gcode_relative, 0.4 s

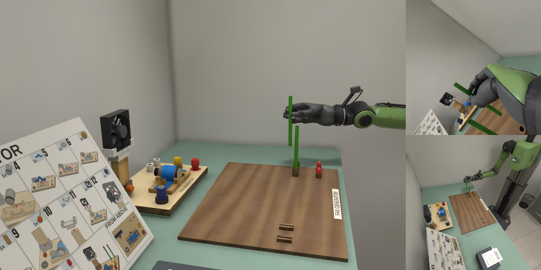R 554 -212 183, 77 64 1, 64 -77 0, 6, tips 15 37 124, 24 58 125, 6 57 125, -10 43 56. Base. Camera 758 887 428, 5 -96 -27, -100 -5 -3

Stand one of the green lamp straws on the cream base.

G91 G1 X8.5 Y-0.3 Z20.0 A-0.1 B0.2 C-0.5 S0.0
